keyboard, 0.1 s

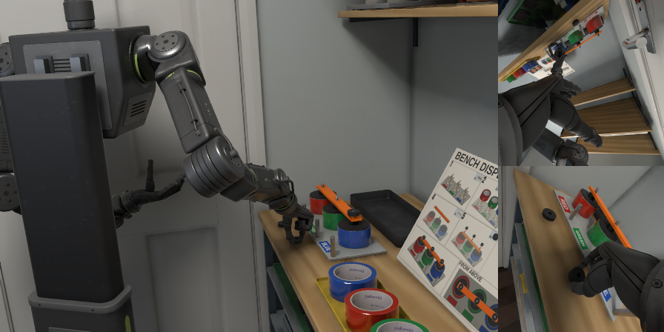R 84 580 1357, 0 100 0, 69 0 73, 15, tips 12 20 104, 13 59 105, 6 38 53, -9 36 48, -18 35 44. L -256 402 1472, 46 -88 16, -88 -41 25, 81, tips 13 10 103, 18 -89 104, 3 -90 105, -11 -90 102, -24 -88 86. Base. Camera 607, -2 27 96, 100 7 0

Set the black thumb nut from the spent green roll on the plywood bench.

R> f1 x15 thumb 0 -2 0 index 0 1 0
